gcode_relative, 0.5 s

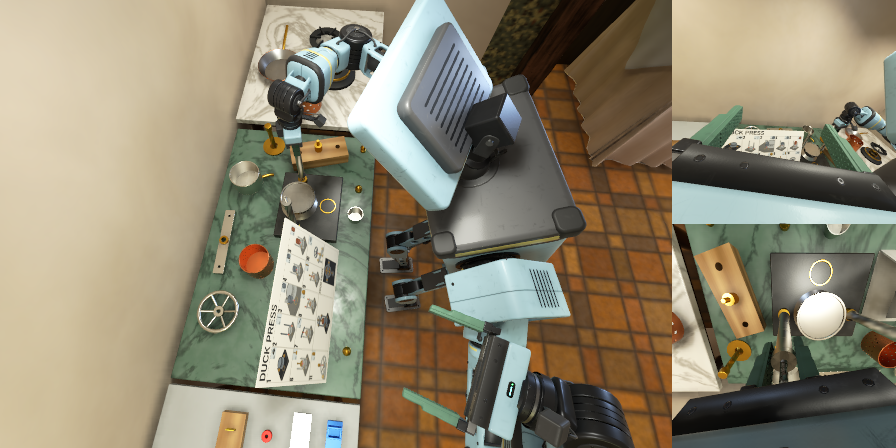R 472 -275 1000, 0 0 -100, -5 100 0, 27. L 266 332 1329, 87 -47 -15, -46 -88 8, 110. Base. Camera 390 316 1801, -3 -37 -93, -100 8 0

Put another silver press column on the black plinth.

T1 G91 G1 X0.3 Y-0.2 Z-5.7 A0.0 B0.0 C0.0 S21.5
